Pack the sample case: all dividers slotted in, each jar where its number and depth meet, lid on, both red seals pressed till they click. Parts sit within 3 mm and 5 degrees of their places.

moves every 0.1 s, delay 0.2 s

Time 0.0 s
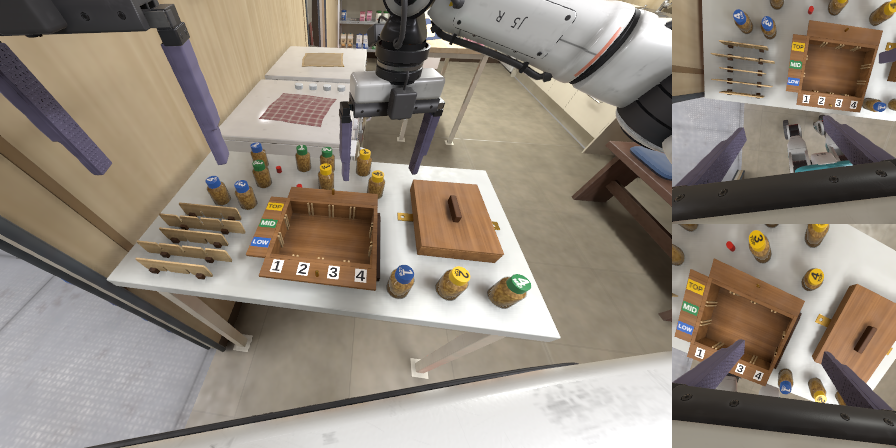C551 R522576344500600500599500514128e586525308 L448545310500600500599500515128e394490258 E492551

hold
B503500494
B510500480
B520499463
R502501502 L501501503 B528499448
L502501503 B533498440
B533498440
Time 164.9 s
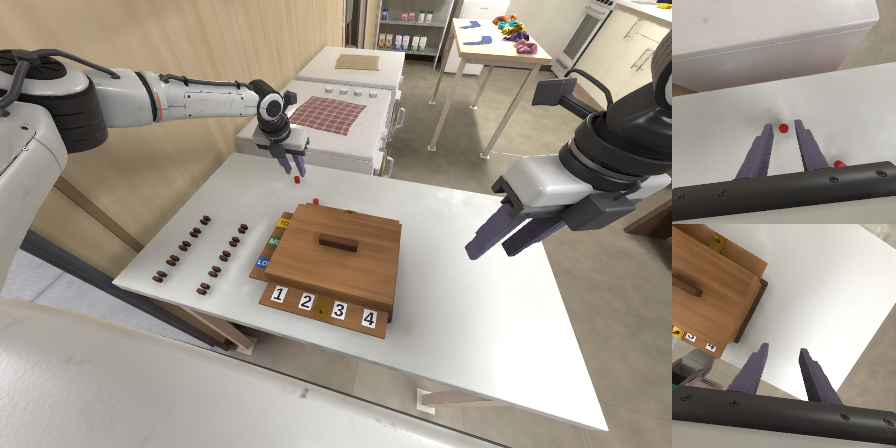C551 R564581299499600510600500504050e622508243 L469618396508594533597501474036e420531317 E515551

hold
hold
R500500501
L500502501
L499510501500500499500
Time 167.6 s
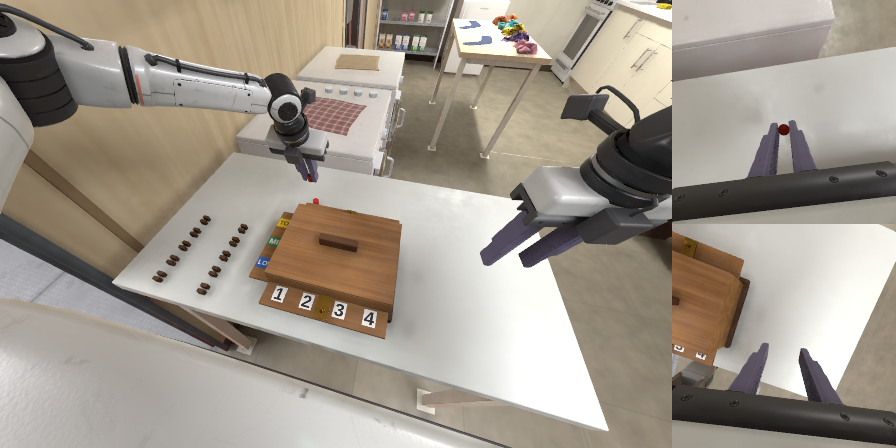C551 R568583298500600510600500495050e624509241 L484609378509594534597500474017e419522316 E515551

L535487458
L535491458
L533495460
R500500500 L526502469
L517508480
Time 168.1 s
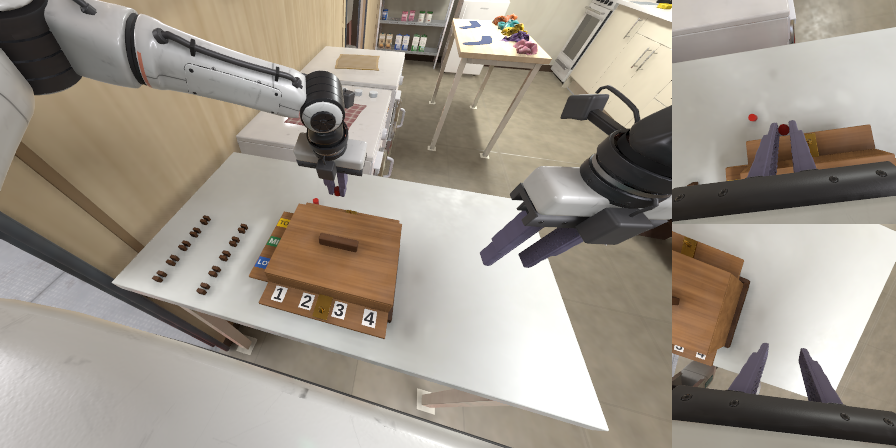C551 R568583298500600510600500495050e624509241 L503602356509594534597500474017e427514316 E515551

L508508490
hold
hold
L500500500
hold
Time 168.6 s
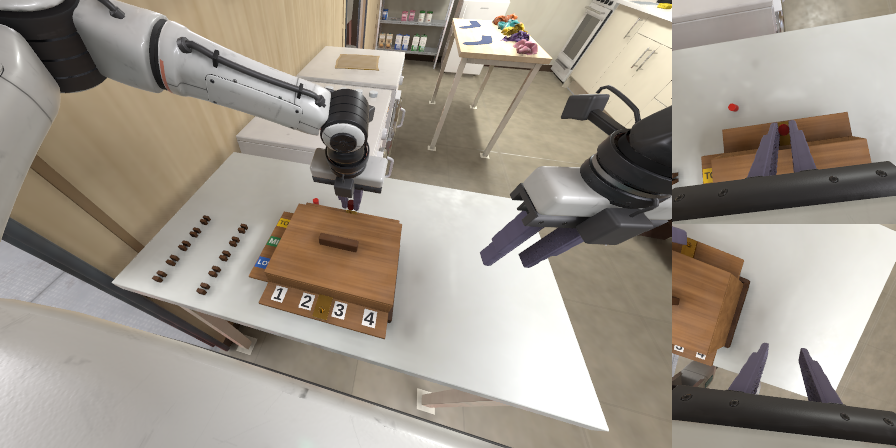C551 R568583298500600510600500495050e624509241 L510604348509594533597500474017e434514316 E515551

L500504500e503499500
L500508500
L500511500
L500513500
L500510500
L500506500
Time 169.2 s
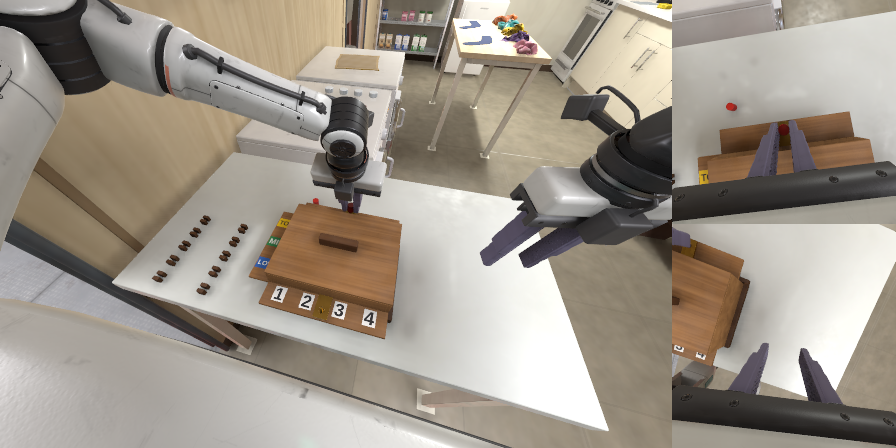C551 R568583298500600510600500495050e624509241 L510607348509594533597500474017e435515317 E515551

hold
hold
hold
L500501500500500501510
L500501500500500501509
hold
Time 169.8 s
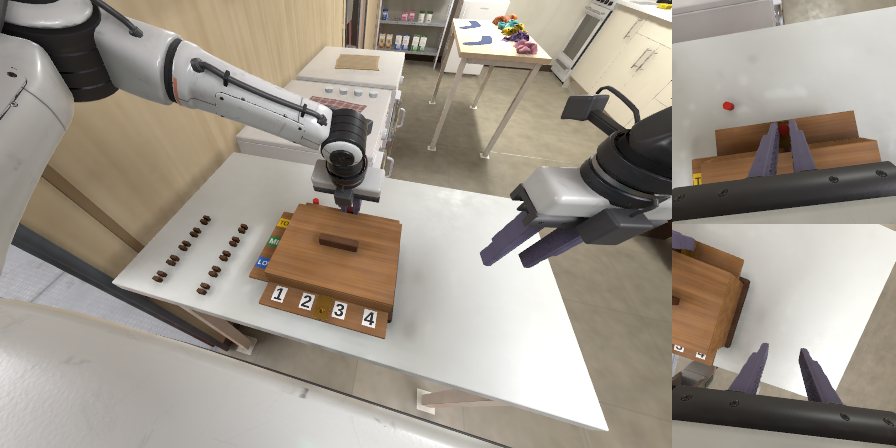C551 R568583298500600510600500495050e624509241 L510610348509594533597500474017e435516317 E515551

hold
hold
hold
L501496500
L500491500
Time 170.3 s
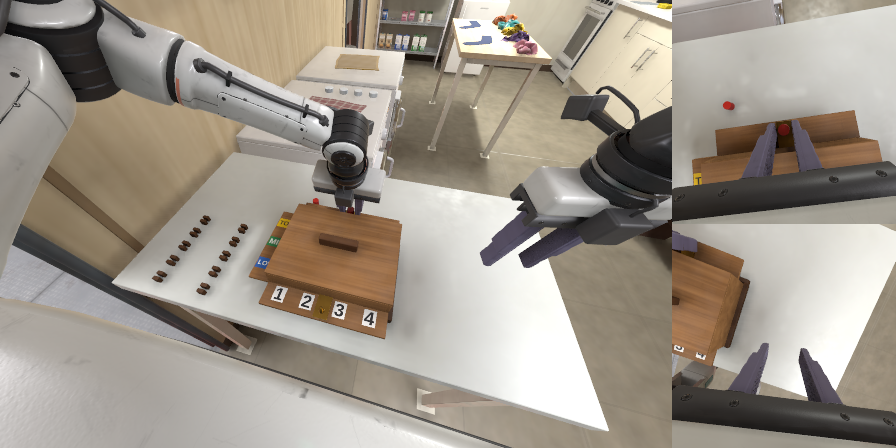C551 R568583298500600510600500495050e624509241 L510610348508594533597501474026e436516317 E515551

L500489500496500501500
L499493499490500502500
L500496499487500503500
L500497499485500504500
L500496499485500504500
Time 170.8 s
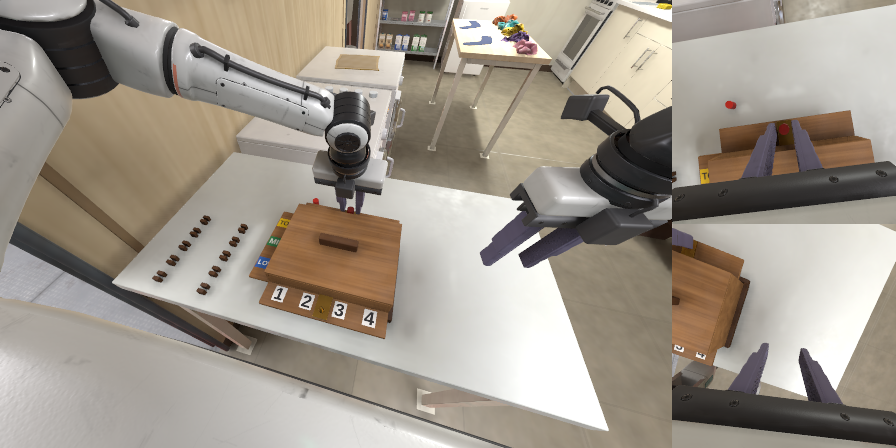C551 R568583298500600510600500495050e624509241 L509607348507597524597500474026e436517317 E515551

L500497500485500504500e516507502
L500498500489500503500
hold
L500500500499500500500
L500500500500500500500
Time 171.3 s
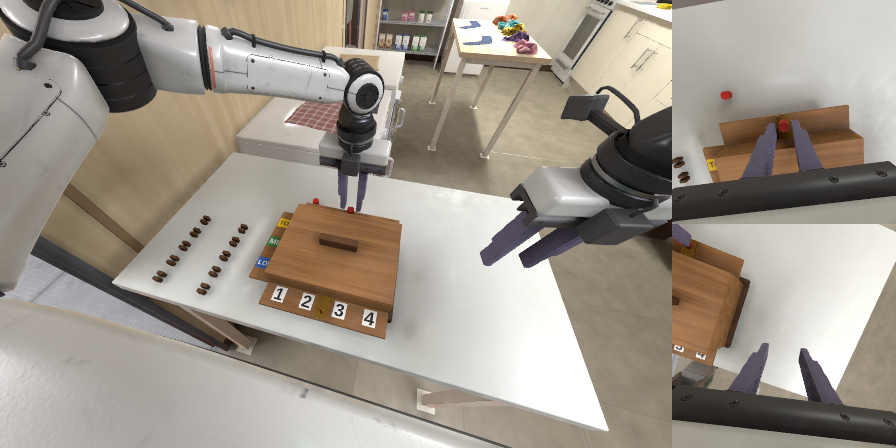C551 R568583298500600510600500495050e624509241 L510605347500600501597500474026e442520318 E515551

hold
L500500500500500500474
hold
hold
hold
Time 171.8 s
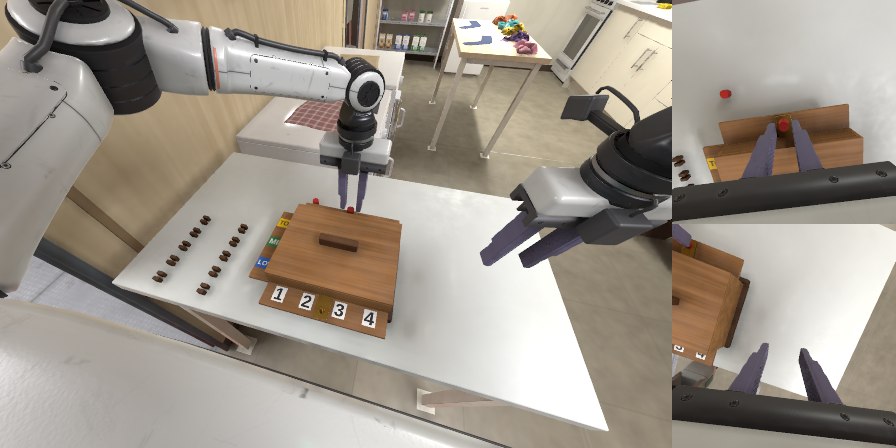C551 R568583298500600510600500495050e624509241 L509605347500600500597500474025e442520318 E515551

hold
hold
L500502500
L500505501
L500506501501500501500
L500505500
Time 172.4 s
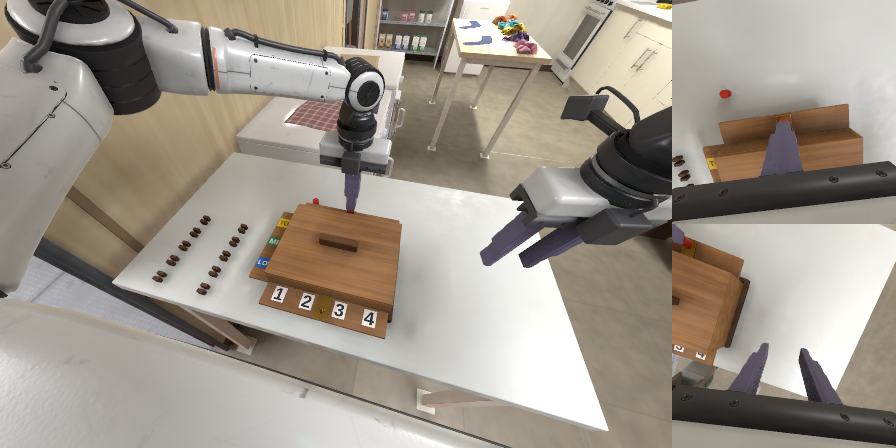C551 R568583298500600510600500495050e624509241 L509605347500600500597500474000e442520319 E515551

L500504499500500500500
hold
hold
L499508500
L499513500
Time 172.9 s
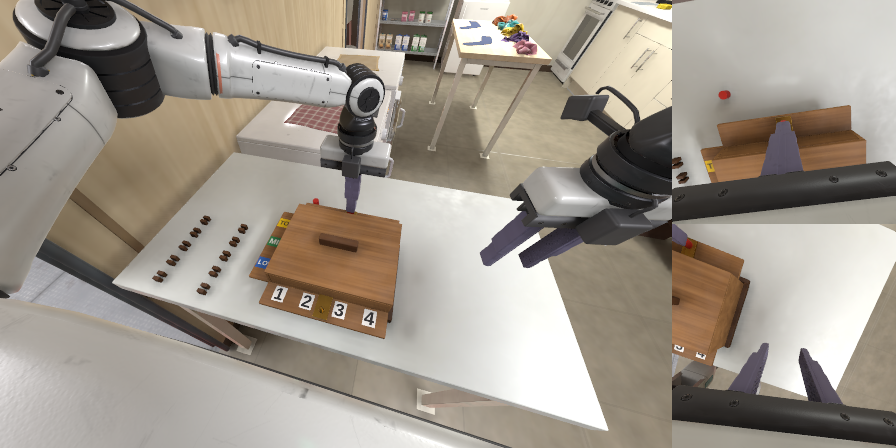C551 R568583298500600510600500495050e624509241 L510607348500600500597500474000e443521319 E515551

L499516500
L499518500
hold
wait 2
L499516500
L499510500
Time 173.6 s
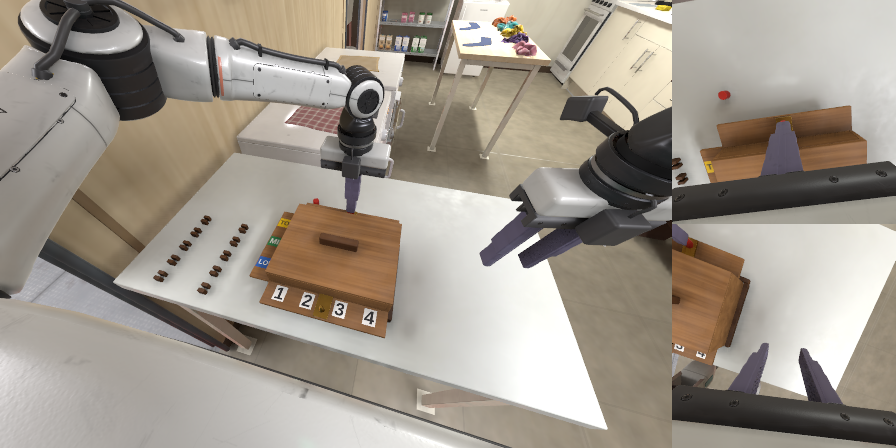C551 R568583298500599510600500495050e624510242 L510607348500600501597500474000e443522320 E515551

L500503499
L500502499
hold
hold
hold
L498492501500501500536
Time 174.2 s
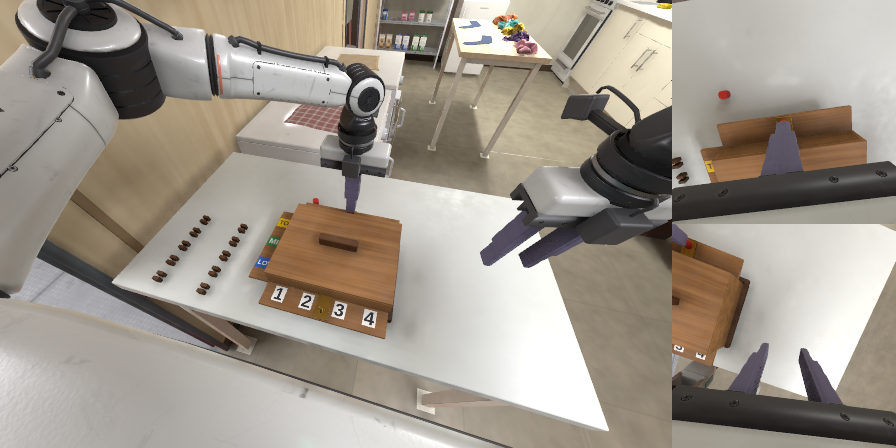C551 R568583298500600510600500495050e624509241 L510607348500600500597500474000e443522319 E515551

L495483504
L485485515500503500500e490493498
L473496526500505500500e486500500
L466508533500506500500e483508501
L465518534500506500500e485515502
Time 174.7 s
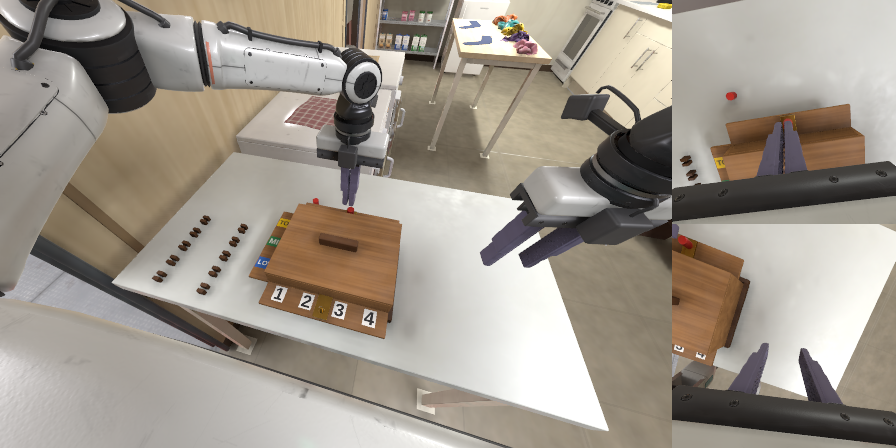C551 R568583298500600510600500495050e624509241 L505602352500600501596501471025e438520318 E515551

L466526533500506500500e490519503
L469530530500506500500
L478529521500505500500
L488524512501504500500
L496514505
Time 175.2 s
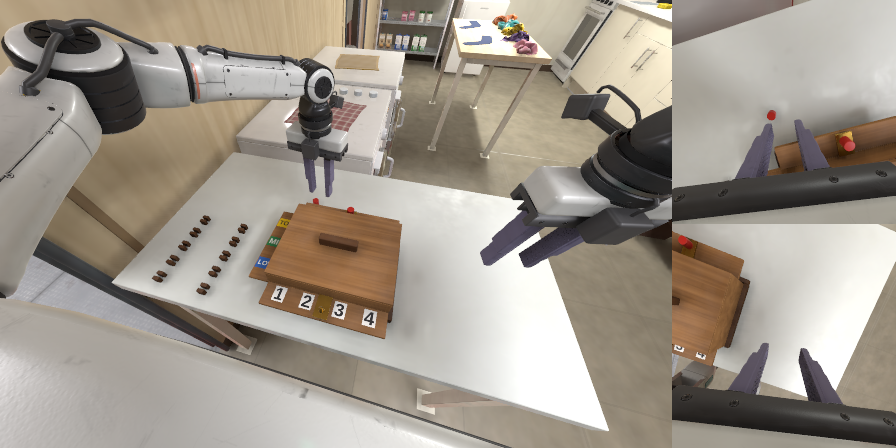C551 R568583298500600510600500495050e624509241 L488612368500600500592500461036e433528319 E515551

hold
hold
hold
L500500500
L500502500
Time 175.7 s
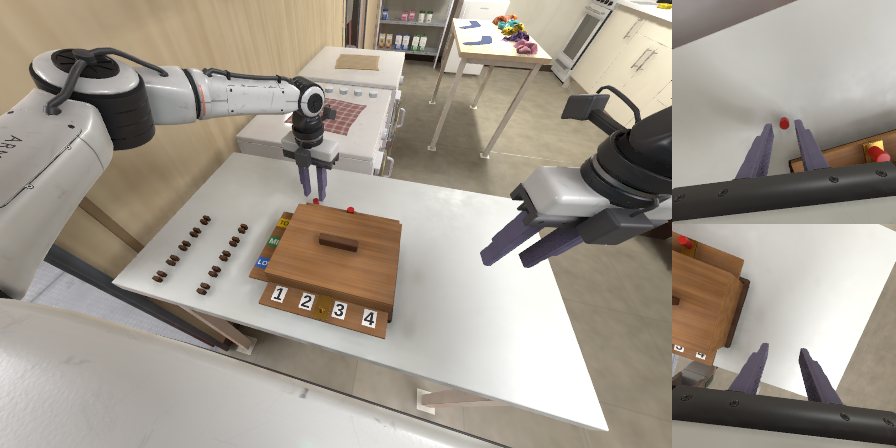C551 R568583298500600510600500495050e624509241 L485619371500600500591500458036e433532320 E515551

L500510500
L501518500499500500500
L501518500
L501514500
L500508500
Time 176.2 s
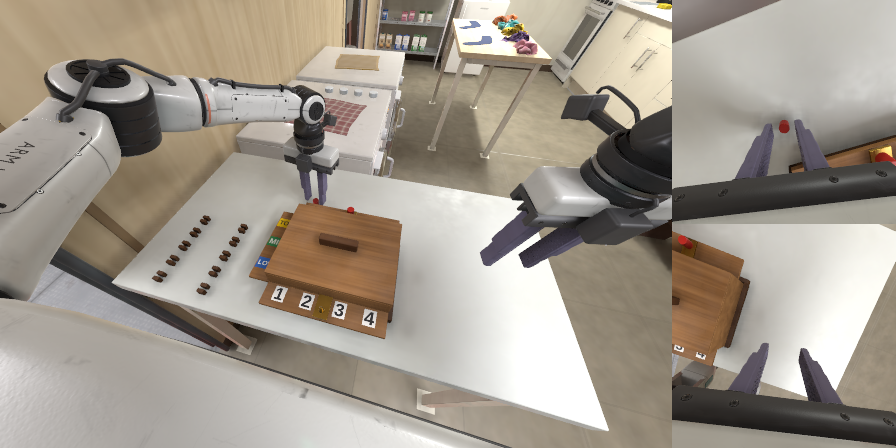C551 R568583298500600510600500495050e624509241 L485624371500600500591500458036e434534320 E515551

hold
hold
hold
L500499500500500500477
hold
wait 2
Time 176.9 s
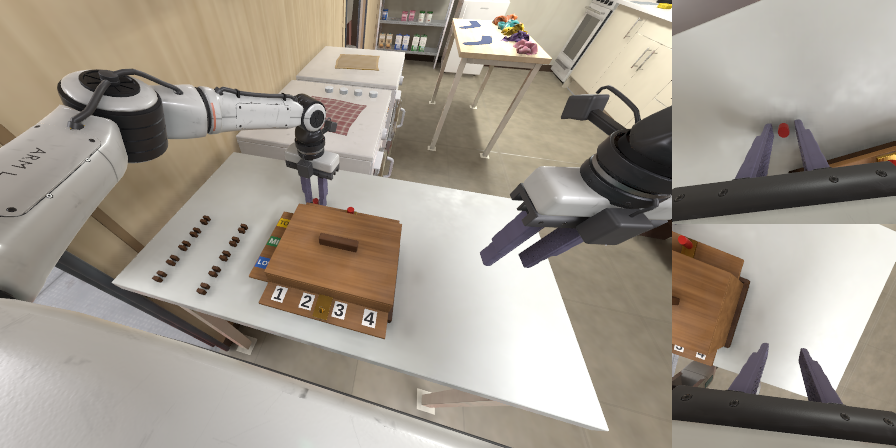C551 R568583298500600510600500495050e624509241 L485627371500600500591500458036e435537320 E515551

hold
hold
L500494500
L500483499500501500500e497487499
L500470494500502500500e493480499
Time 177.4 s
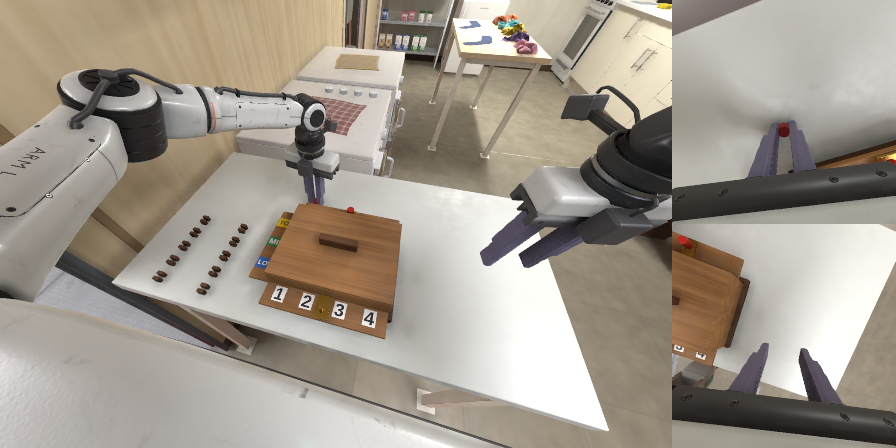C551 R568583298500600510600500495050e624509241 L485627371500600500591500458017e435537320 E515551

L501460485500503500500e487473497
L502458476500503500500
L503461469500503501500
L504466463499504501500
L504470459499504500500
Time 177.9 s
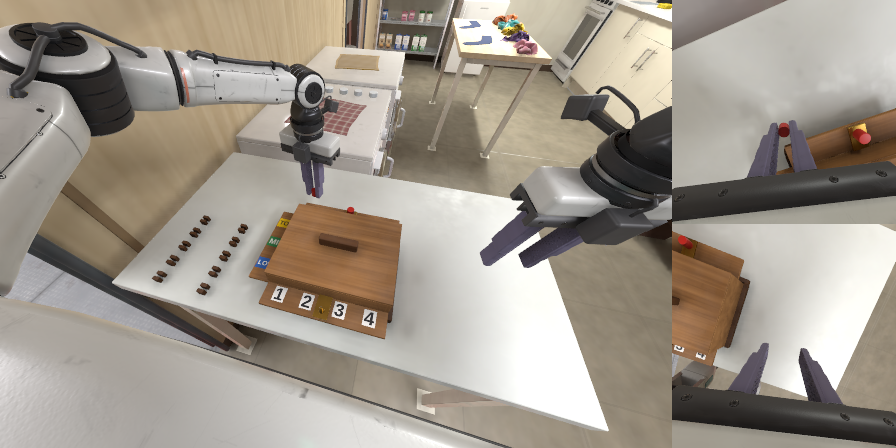C551 R568583298500600510600500495050e624509241 L486611365500600501589500455018e429525318 E515551

L504475456499503500500e484481491
L504478454499503500500e487482491
L504482452498504500500e490485492
L505485451498504500500
L505488450499503500500
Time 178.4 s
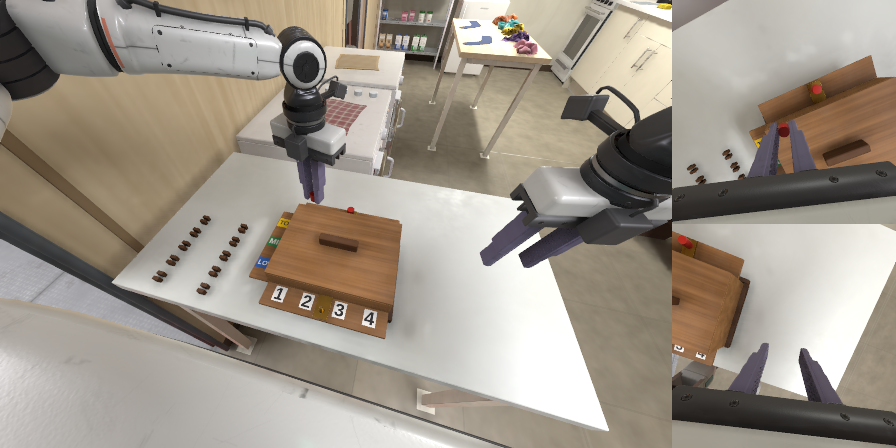C551 R568583298500600510600500495050e624509241 L488594340500600501585501448017e418512313 E515551

L505491450499503500500
L505494449499504500500e501489496
L505499449499504500500e505489497
L505504450499503500500e509492499
L505510451499503500500e513495502
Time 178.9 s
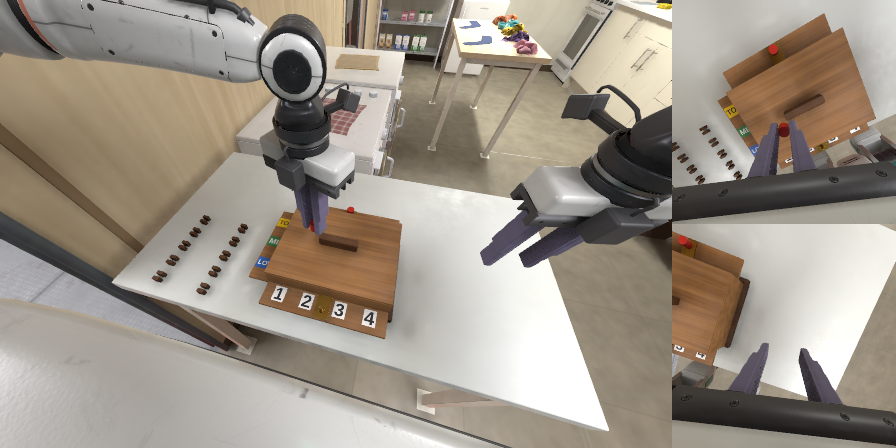C551 R568583298500600510600500495050e624509241 L491589316500600501582500443017e417508310 E515551

L504519455499504500500e516500505
L504529462499504500500e521505508
L502532473499503500500e520508508
L501528486499502500500
L501519495
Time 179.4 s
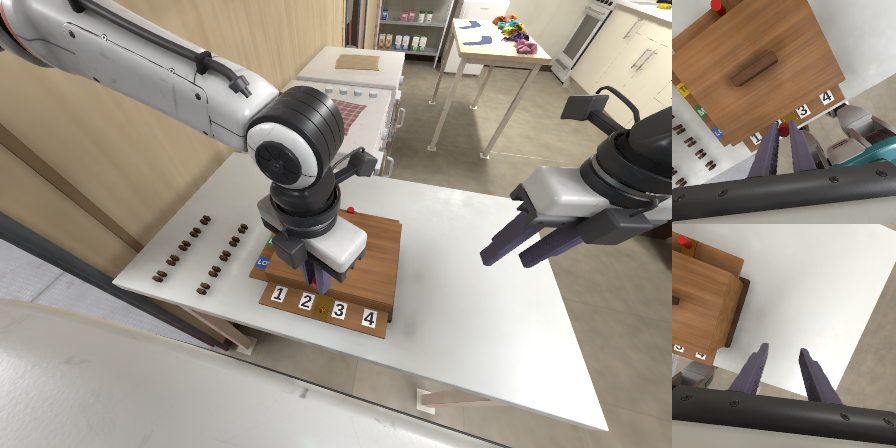C551 R568583298500600510600500495050e624509241 L493597291500600501578501438017e425506312 E515551

L501509498500501499500
L500502500
L499499500500500500500
L500499501
hold
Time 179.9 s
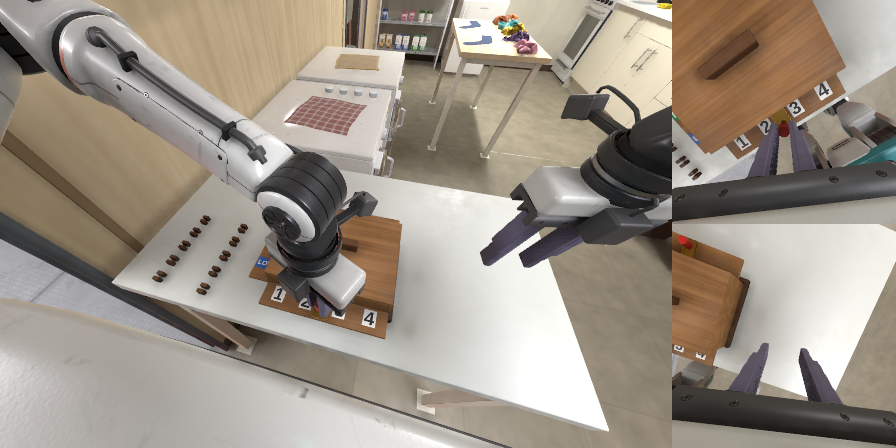C551 R568583298500600510600500495050e624509241 L493605287500600500577500436017e429509314 E515551

L500502501
L500505501
L501510502
L501513501
L500512500
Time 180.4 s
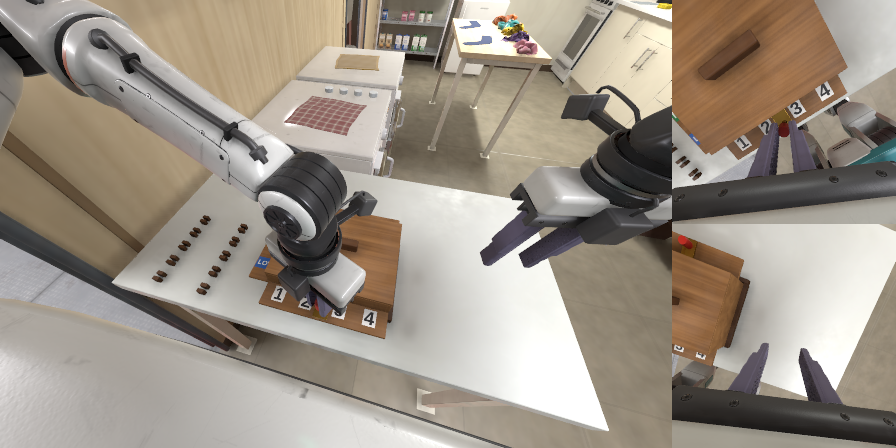C551 R568583298500600510600500495050e624509241 L493606288500600500577500436017e429510315 E515551

L500509501
hold
hold
hold
L500502501500500500510
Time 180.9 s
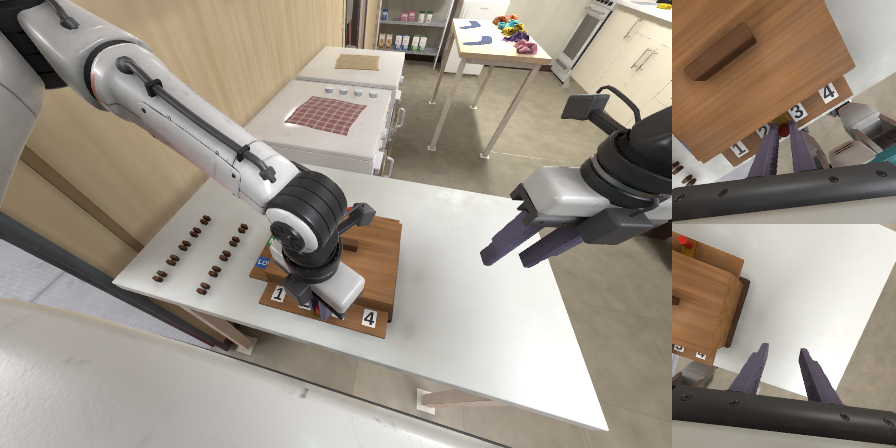C551 R568583298500600510600500495050e624509241 L493611288500600500577500436017e431513316 E515551

L500502501500500500509
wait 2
L500496500501501500500
L500489500501503500500
L500485500500508500500
L500486500500513500500
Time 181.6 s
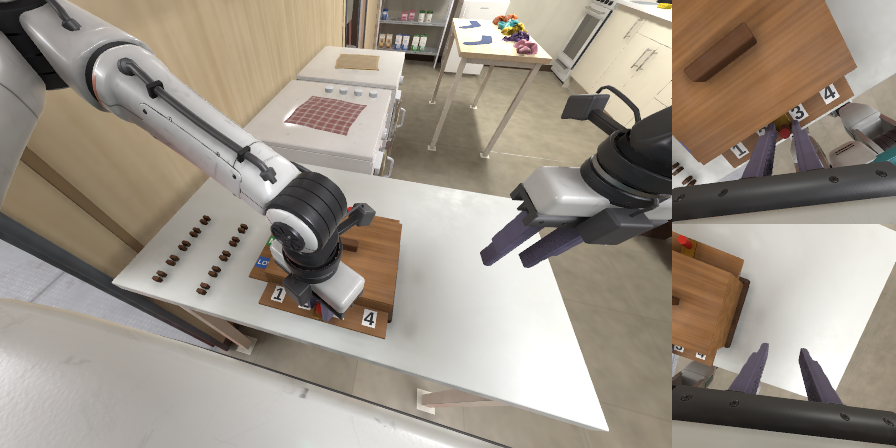C551 R568583298500600510600500495050e624509241 L494611288500600500576500435026e431513316 E515551

L500491500500513500500
L500496500
L500499500
hold
hold
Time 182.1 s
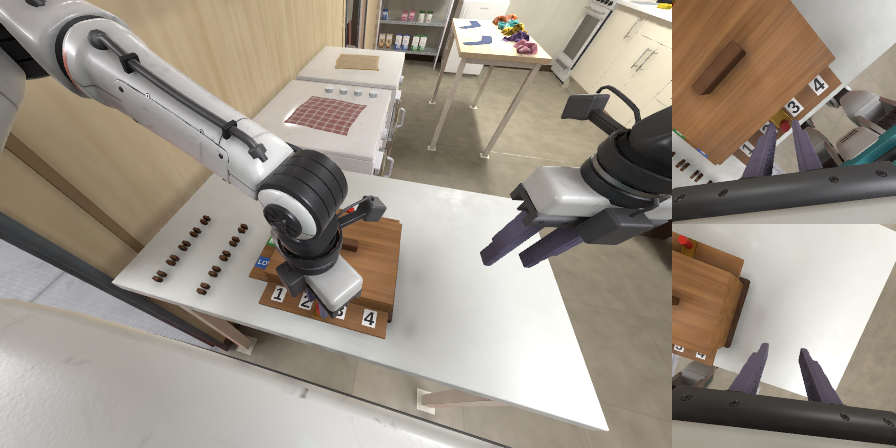C551 R568583298500600510600500495050e624509241 L493605288500600500564500423026e429510315 E515551

L500500500500500500474
hold
hold
hold
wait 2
L500502500
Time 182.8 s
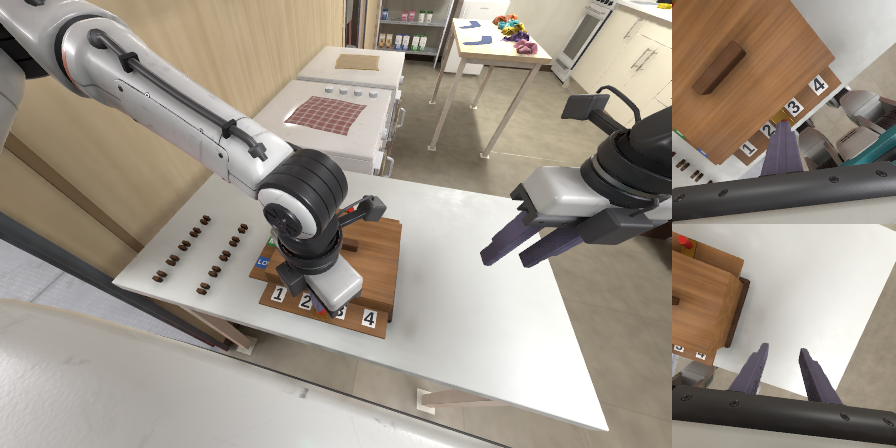C551 R568583298500600510600500495050e624509241 L493605288500600500564500424000e429510315 E515551

L499505499
L499506499499500500500
L500505499
L500503500
L500503500
